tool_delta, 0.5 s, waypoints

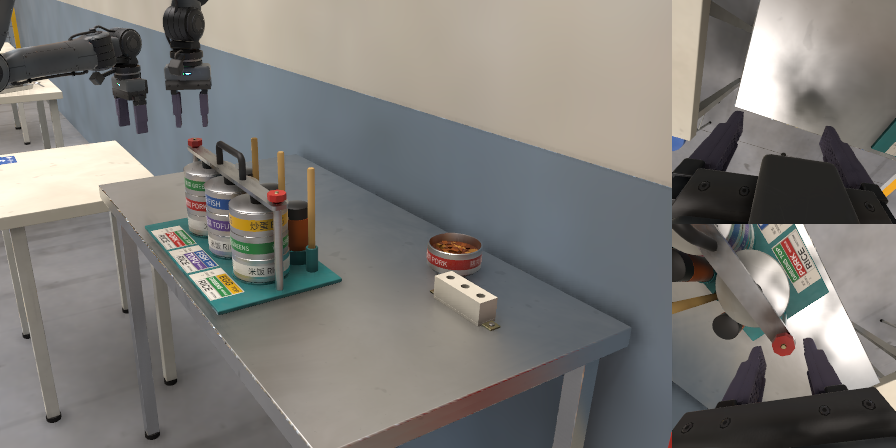R -319 335 1428, 0 100 1, -99 0 -13, 46. L -528 404 1671, 0 100 0, 66 0 -75, 94. Base. Camera 583, 0 38 93, 100 0 0

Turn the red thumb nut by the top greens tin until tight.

R539507459500501499500 L500500499 B500501500
